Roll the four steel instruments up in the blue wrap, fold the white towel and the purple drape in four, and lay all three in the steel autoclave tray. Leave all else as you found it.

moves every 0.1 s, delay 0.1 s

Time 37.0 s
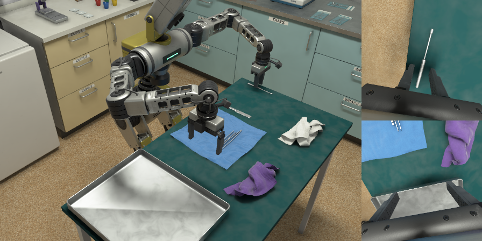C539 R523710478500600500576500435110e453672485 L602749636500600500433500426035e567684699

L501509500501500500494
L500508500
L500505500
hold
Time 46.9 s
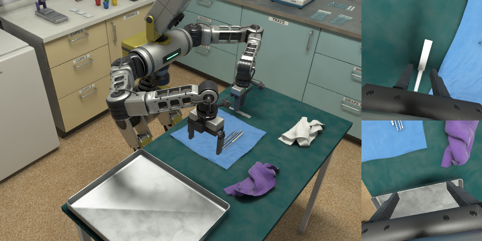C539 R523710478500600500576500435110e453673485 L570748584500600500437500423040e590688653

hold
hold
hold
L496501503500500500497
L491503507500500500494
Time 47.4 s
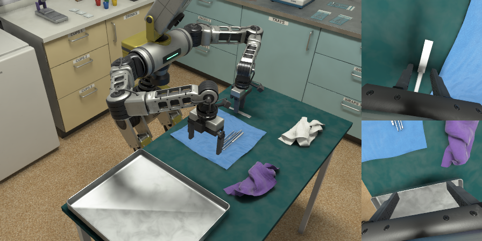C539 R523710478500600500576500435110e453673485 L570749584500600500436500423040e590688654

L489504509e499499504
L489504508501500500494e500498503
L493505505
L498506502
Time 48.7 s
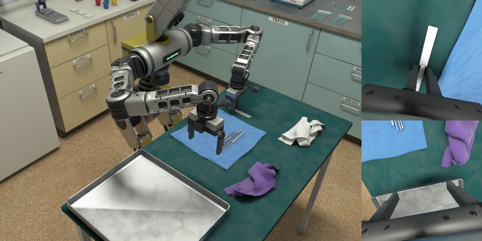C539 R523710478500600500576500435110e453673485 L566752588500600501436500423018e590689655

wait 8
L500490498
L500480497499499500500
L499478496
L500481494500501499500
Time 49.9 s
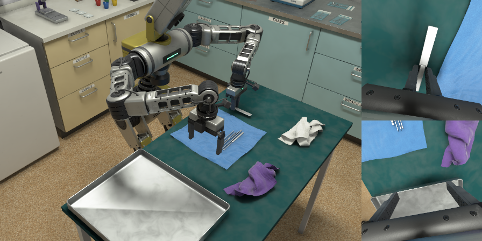C539 R523710478500600500576500435110e453673485 L566747587500600500437500422018e590686655

L499487490500507499500
L498492487500513500500
L498496485500515500500
L498499484500516500500
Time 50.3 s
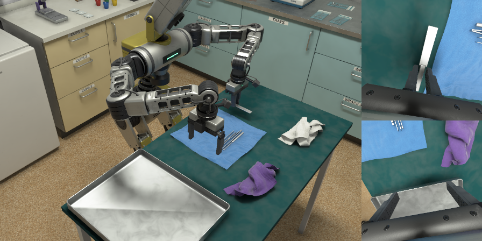C539 R523710478500600500576500435110e453673485 L565742583500600500429500429018e591685651

L497500483500516500500
L497500483499516500500
L498500483499516500500
L498500483500515500500e500496482
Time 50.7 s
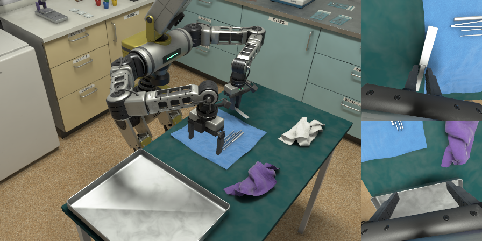C539 R523710478500600500576500435110e453673485 L564742575500600499412500452018e591685641

L497500483500515500500
L497499483500516500500
L498499484500516500500
L498500484500515500500
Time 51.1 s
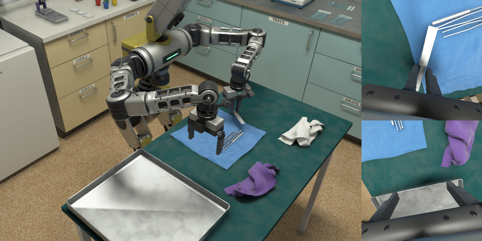C539 R523710478500600500576500435110e453673485 L563742568500600500404500471018e590684635

L497500483499515500500
L497500483499516500500
L498500483500516499500
L498500483500515499500
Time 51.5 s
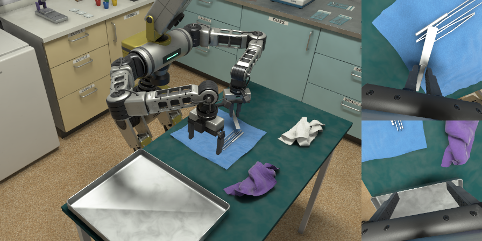C539 R523710478500600500576500435110e453673485 L561742560500600499400500498018e589684626

L497500483500515500500
L497500483500516500500
L498499483500516500500
L498499483499516500500
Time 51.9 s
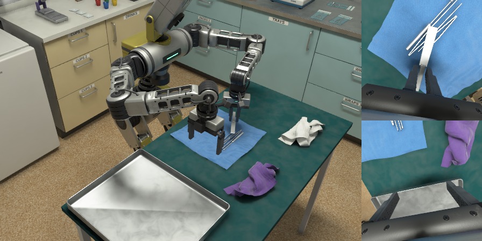C539 R523710478500600500576500435110e453673485 L560742553500600500402500520018e587685620

L497500484499515500500
L497500484500515500500
L497500483500516500500e493496483
L497500483500516500500
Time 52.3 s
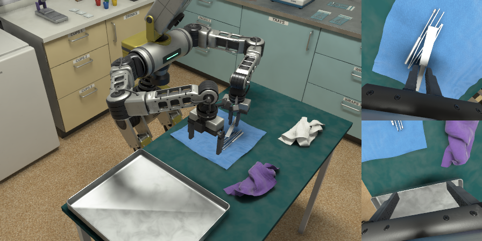C539 R523710478500600500576500435110e453673485 L559742545500600500411500545018e583684612

L498501485500515500500
L498504488500514500500
L499507491499509499500
L500511495
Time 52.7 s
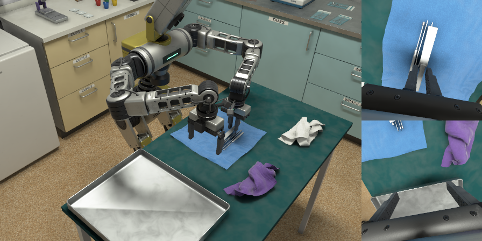C539 R523710478500600500576500435110e453673485 L558743539500600500423500564018e581685607

L500514498500500500500
L500515499
L500509499
L500503500
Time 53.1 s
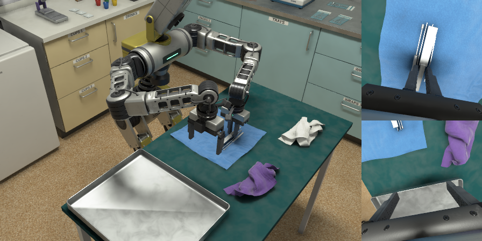C539 R523710478500600500576500435110e453673485 L558749538500600500424501565018e580688606

hold
hold
L499500501500501500512
L499501501
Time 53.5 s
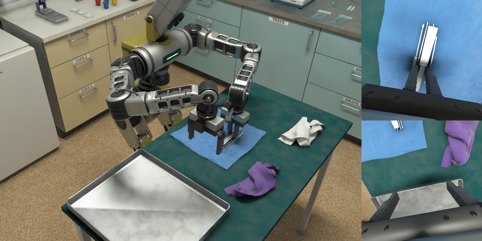C539 R523710478500600500576500435110e453673485 L557749538500600499424501565030e580688606

L500501500501500501500
L500501500
hold
hold
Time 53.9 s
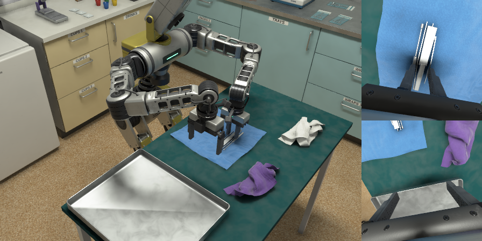C539 R523710478500600500576500435110e453673485 L557749538500600500424499565030e580689606

hold
R507510507500500500487 L501492500
R514519513500500500475 L503484500500500499503
R518523517 L505483500
R519523518500500500463 L508486501
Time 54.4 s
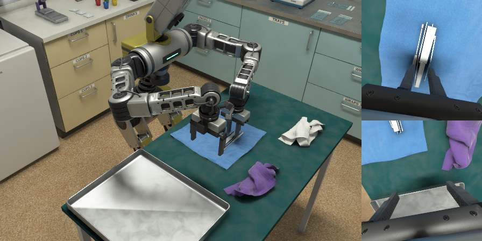C539 R527716482500600500576500435110e457675486 L558745538500600500424500565033e581686606

R521523520 L514491501
R523523521500500499462e519506504 L520495501
R524523522e523504506 L524499502499500500500
R525523524500500500487 L526501502e504498507
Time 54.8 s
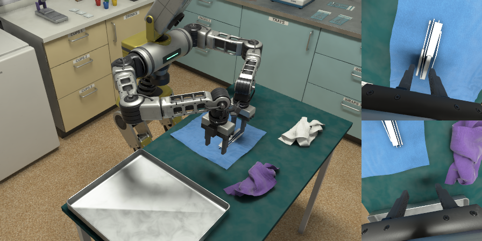C539 R537726491500600500576500435061e466678487 L565741538500600500424500565033e582685609

R526523524 L527502502500500500503
R525524523500500500488 L526502501
R522524521 L524505502
R519521518 L521505502
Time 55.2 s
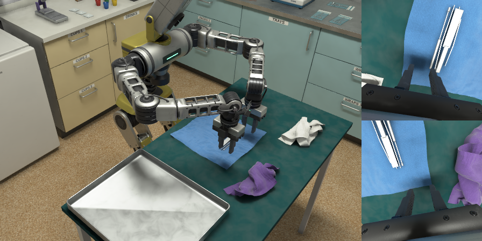C539 R548737501499600500576500435036e478682492 L577743539500600500424500565036e583685611

R514520513 L514507501
R508519508 L508510500
R503518504 L504513500
R501516501 L501513500
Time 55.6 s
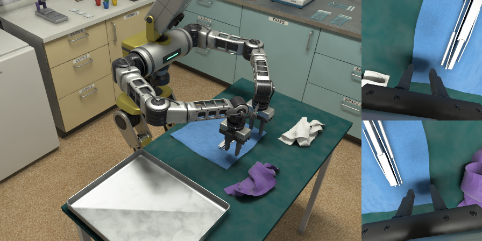C539 R554746506500600500576500435036e483687494 L583746539500600500424500565036e583687611

R500509500 L500508500
hold
hold
hold
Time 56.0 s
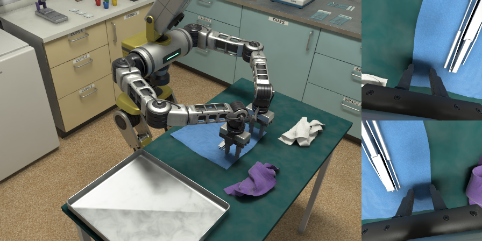C539 R554749507500600500576500435036e483688494 L583749539500600500424500565036e583688611

R500503499 L500502500
R500506499 L500505499
R500507500 L500507499
R501506500 L501506499
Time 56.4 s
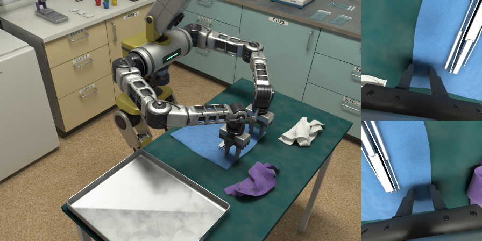C539 R553751506500600500576500435036e483689494 L583751539500600500424500565036e583689611

hold
R500501500
L499500500
hold
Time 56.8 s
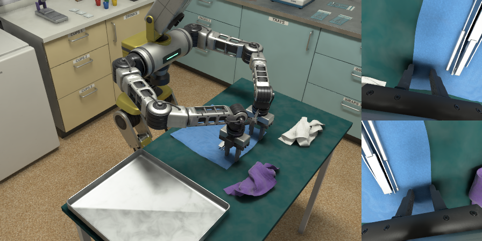C539 R554752506500600500576500435036e483690495 L583752539500600500424500565036e583690611

hold
R500501500 L500501500
hold
R500502500 L500502500
R500502500500500500496 L500502500500500500495
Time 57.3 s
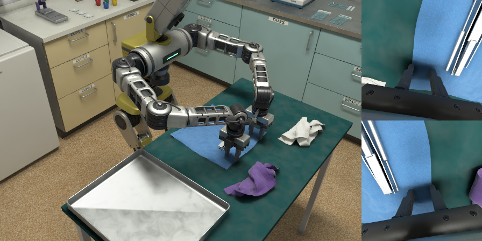C539 R554752506500600500576500435036e483690495 L583752539500600500424500565036e583690611

L500501501
R499502501500499500495 L499502501500500500495
R498502501 L499502501
R498502501501500500495 L498503502500500501496
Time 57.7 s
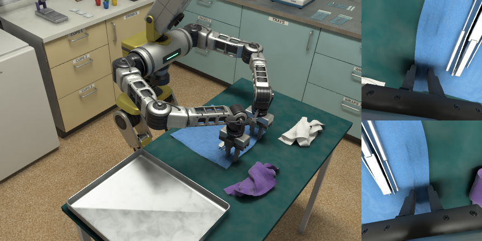C539 R554752507500600500576499435027e483690494 L583752539501600499424501565026e583690611

R498502501
R498502502500500500495 L499503502501500500495
R498503502 L498503502
R498503501500500501495 L498503502501500500495
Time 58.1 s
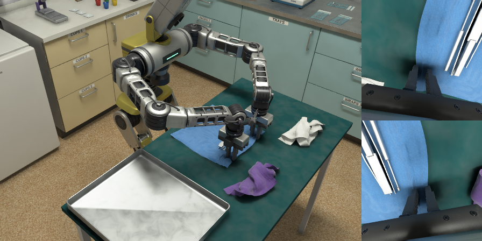C539 R553752507501600500576499435018e482690494 L582752540500600500424501565018e583690612

R498503501
R498503501500500501496 L499503502500500501496
R497503501 L498503502
R497503501501500500497 L498503502501500500497
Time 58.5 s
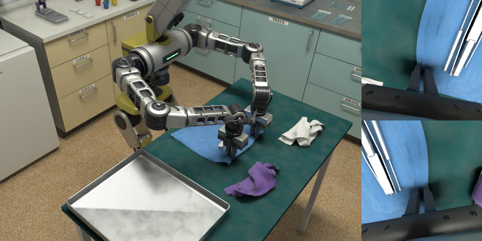C539 R553752508500600500576499435011e482690494 L582752540500600499424501565009e583690612

L498503502
R498503501500500501497 L498503502501500500497
R497503502 L499503502
L499503502
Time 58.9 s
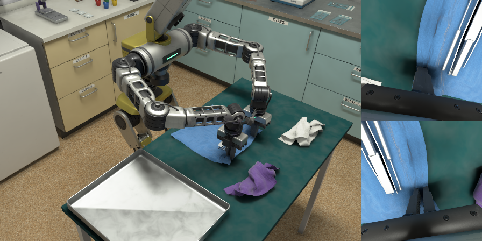C539 R552752508501600500576499435009e481690494 L581752540501600500424501565000e583690612

hold
R499504500500501501497
hold
hold
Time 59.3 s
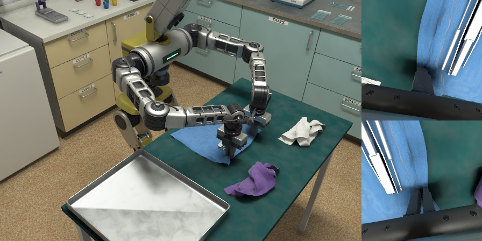C539 R552752508501600500576499435007e481690494 L581752541501600500424501565000e584690612

hold
L501497501
L502494503500500501514
L502494503
L502496502500500500528
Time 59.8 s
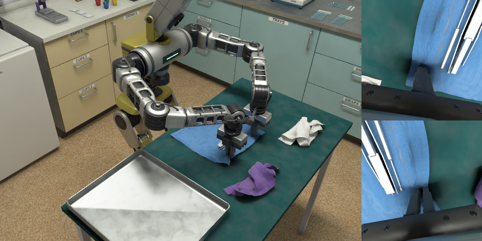C539 R552752508500600500576499435007e481690494 L581751542500600500424500565013e584690614

L503497502
L503498503500500500514
L503498503
L502498502
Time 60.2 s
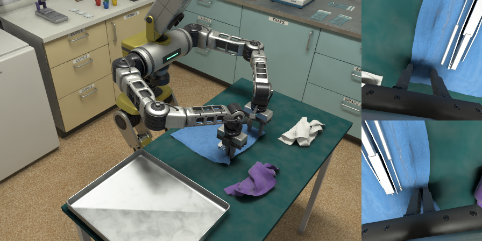C539 R552752508500600500576499435007e481690494 L582750543500600500424500565042e585689615

hold
hold
L501500500
hold
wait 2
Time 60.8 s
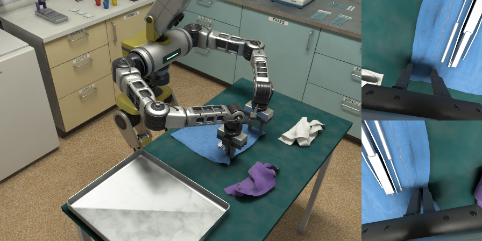C539 R552752508500600500576499435007e481690494 L583749543500600500424500565042e585689615

hold
hold
L500501500
L500503499
L500504498
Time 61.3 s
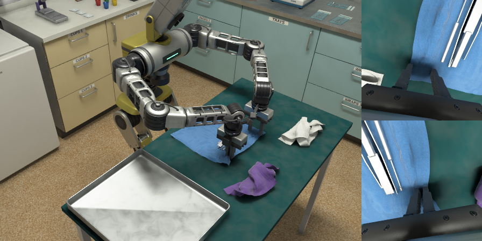C539 R552752508500600500576499435007e481690494 L583749543500600500424500565042e585689615

L499505498501500500500
L499505498
L499505498
L500504498
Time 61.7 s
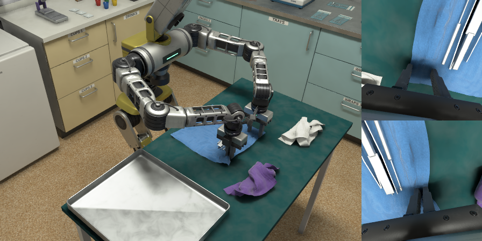C539 R552752508500600500576499435007e481690494 L582751543500600501424500565042e584690614

L500503499
hold
hold
hold
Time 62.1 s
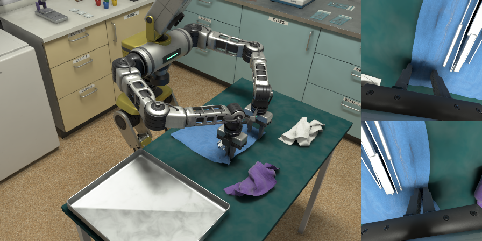C539 R552752508500600500576499435007e481690494 L582752542500600501424500565042e584690614

hold
L500502500
hold
L500502500
L500503500
hold
L500504500500499501495
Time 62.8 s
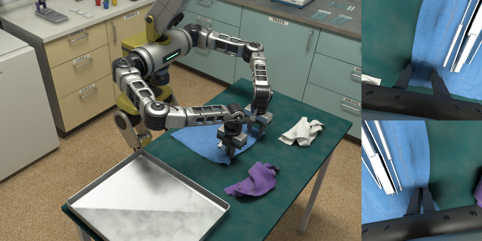C539 R552752508500600500576499435007e481690494 L582752542500600500424500565042e584691614

hold
L500504500501500500500
hold
L500504500501500501496
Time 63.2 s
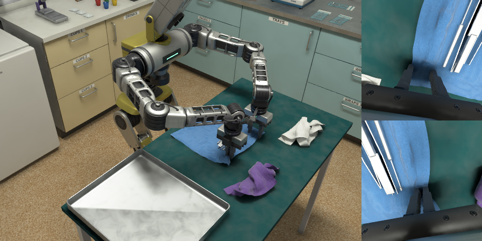C539 R552752508501600500576499435007e481690494 L582752542500600500424500565037e584691614

hold
hold
hold
L500504501500500500496
hold
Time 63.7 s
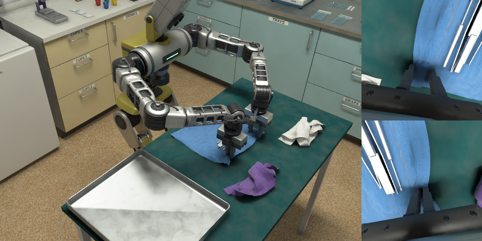C539 R552752508501600500576499435007e481690494 L582752542500600500424500565029e584691614

hold
hold
L500505501501500501495
hold
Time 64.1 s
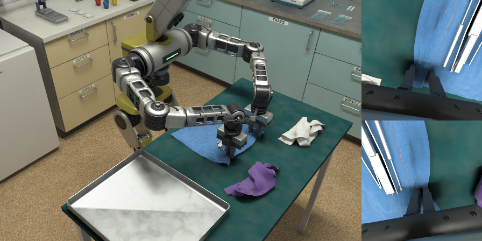C539 R552752508500600500576499435007e481690494 L582752542500600500424500565024e584691614

hold
L500504501
L500504501501500500496
hold
hold
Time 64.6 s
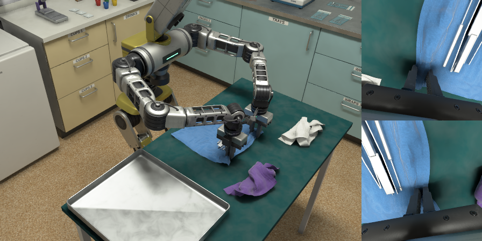C539 R552752508500600500576499435007e481690494 L582752542500600500424500565020e584691614

hold
L499505500501500501496
hold
hold
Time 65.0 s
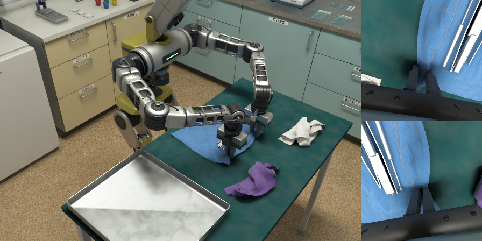C539 R552752508500600500576499435007e481690494 L582752542500600500424500565017e584691614

hold
L499504501501500500495
hold
L500505500
hold
